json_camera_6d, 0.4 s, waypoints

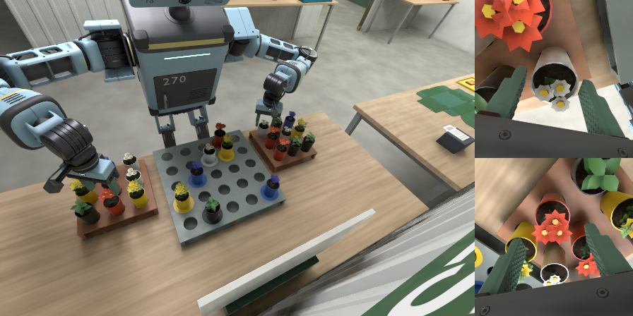R -397 91 630, -10 64 76, -99 -17 1, 66. L 126 -155 992, -11 64 76, -98 -18 1, 58. Base. Camera 708, 10 -64 -76
{"right": {"position": [-0.397, 0.091, 0.630], "rotation": [-0.137, 0.750, -0.647, -0.986, -0.169, 0.012], "gripper": 0.066}, "left": {"position": [0.126, -0.155, 0.992], "rotation": [-0.145, 0.748, -0.647, -0.984, -0.180, 0.013], "gripper": 0.058}, "base": [0.000, 0.000, 0.000]}

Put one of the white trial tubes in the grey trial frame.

{"right": {"position": [-0.398, 0.091, 0.630], "rotation": [-0.137, 0.750, -0.647, -0.986, -0.169, 0.012], "gripper": 0.066}, "left": {"position": [0.124, -0.139, 1.011], "rotation": [-0.145, 0.747, -0.649, -0.984, -0.178, 0.014], "gripper": 0.058}, "base": [0.000, 0.000, 0.000]}
